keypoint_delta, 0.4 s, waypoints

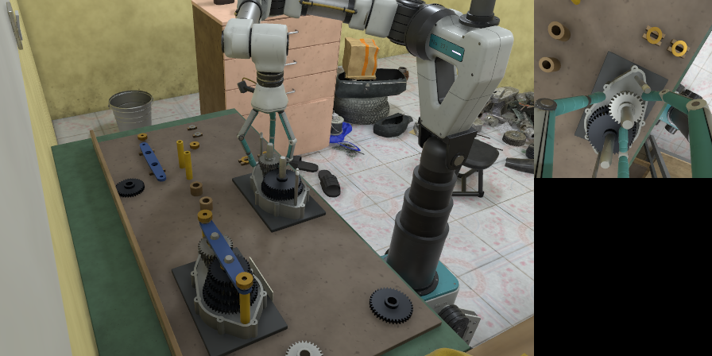R 12 609 947, 0 100 0, 93 0 37, 66, tips 0 -38 199, 35 21 199, -34 20 199. Base. Camera 1563, 1 57 82, 100 -1 0

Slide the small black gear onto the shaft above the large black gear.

R500428499505501502497501499t500500499i498499500m500500501
